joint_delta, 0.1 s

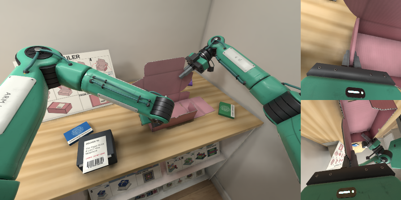R joints 84 26 -65 56 -53 97 -78, 701 -111 183, -33 74 -59, -91 -42 -2, 3. L joints 103 15 -109 116 66 -91 128, 534 38 34, 51 24 -82, 43 -90 0, 10. Torso joints 547. Base. Camera 140 5 487, 76 5 -64, 7 -100 0

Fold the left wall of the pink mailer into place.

R500496495495500508504497 L497486504506507484518499 B500500500
